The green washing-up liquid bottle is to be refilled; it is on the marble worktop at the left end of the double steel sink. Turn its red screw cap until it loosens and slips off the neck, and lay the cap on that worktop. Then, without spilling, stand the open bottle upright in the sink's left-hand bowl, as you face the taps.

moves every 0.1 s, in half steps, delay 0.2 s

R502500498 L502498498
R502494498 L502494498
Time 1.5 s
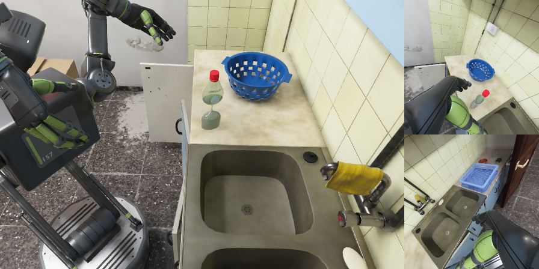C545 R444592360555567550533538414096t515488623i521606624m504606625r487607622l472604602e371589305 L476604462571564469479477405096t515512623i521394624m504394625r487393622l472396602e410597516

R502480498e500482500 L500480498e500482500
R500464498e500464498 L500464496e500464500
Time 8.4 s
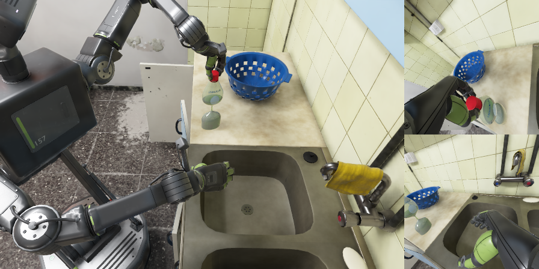C545 R514670390490569571599500514082t515498624i521595625m504595625r488596622l472597606e424643321 L516641470500600500435500424025t516473624i522433626m504433626r488441622l472439609e450582509

L498464496500502500500t503469488i498519494m500512495
L498462494500504500500
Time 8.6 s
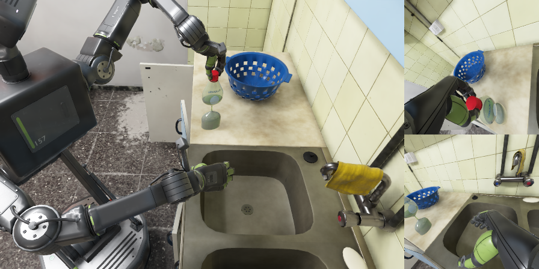C545 R514670390490569571599500514082t515498624i521595625m504595625r488596622l472597606e424643321 L516641470500600500435500424025t515473624i522433626m504433626r488441622l472439609e450582509

L499468488500508500500i498520493m501513495
L499476482500514500500
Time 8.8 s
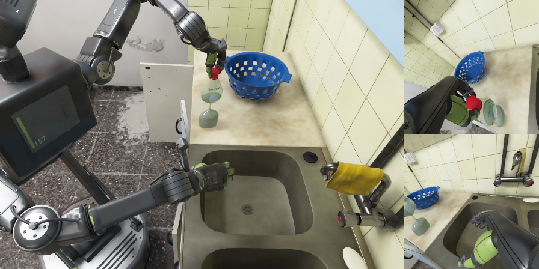C545 R514670390490569571599500514082t515498624i521595625m504595625r488596622l472597606e424643321 L516637470500600500434500425024t515473624i522433626m503433626r488441622l472439609e449581509

L500484476500518500500
L502490472500522500500
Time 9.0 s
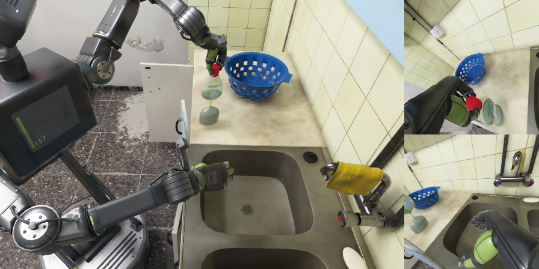C545 R514670390490569571599500514082t515498624i521595625m504595625r488596622l472597606e424643321 L516634469500600500432500427024t515473624i521433626m503433626r488441622l472439609e449580509

L502494466500528500500
L501494460500532500500
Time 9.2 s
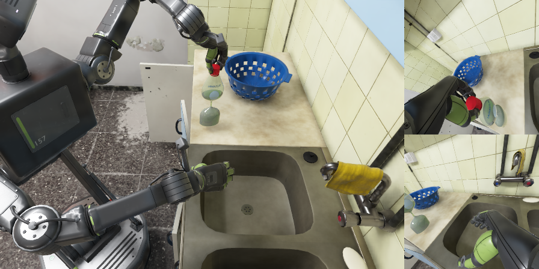C545 R514670390490569571599500514082t515498624i521595625m504595625r488596622l472597606e424643321 L517633466500600500427500431024t515473624i521433626m503433626r488441622l472439609e449580508

L503496456500534500500
L503496454498534500500
